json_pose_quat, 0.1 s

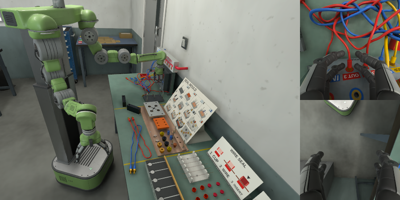R 406 -420 52, 0 0 -100, 82 57 0, 126, tips 18 -74 147, 18 74 147, -18 74 147, -18 -74 147. L 544 490 82, -9 16 -98, -49 85 19, 24, tips 18 20 147, 18 -20 147, -18 -20 147, -18 19 146. Base. Camera 787 -938 756, -17 83 -52, 97 24 6
{"right": {"position": [0.406, -0.420, 0.052], "rotation": [0.000, -0.463, -0.886, 0.001], "gripper": 0.126, "thumb": [0.018, -0.074, 0.147], "index": [0.018, 0.074, 0.147], "middle": [-0.018, 0.074, 0.147], "ring": [-0.018, -0.074, 0.147]}, "left": {"position": [0.544, 0.490, 0.082], "rotation": [0.023, 0.256, -0.962, -0.092], "gripper": 0.024, "thumb": [0.018, 0.020, 0.147], "index": [0.018, -0.020, 0.147], "middle": [-0.018, -0.020, 0.147], "ring": [-0.018, 0.019, 0.146]}, "base": [0.000, 0.000, 0.000]}

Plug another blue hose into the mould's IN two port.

{"left": {"position": [0.533, 0.479, 0.103], "rotation": [0.024, 0.261, -0.961, -0.087], "gripper": 0.023, "index": [0.018, -0.020, 0.146], "ring": [-0.018, 0.020, 0.146]}}
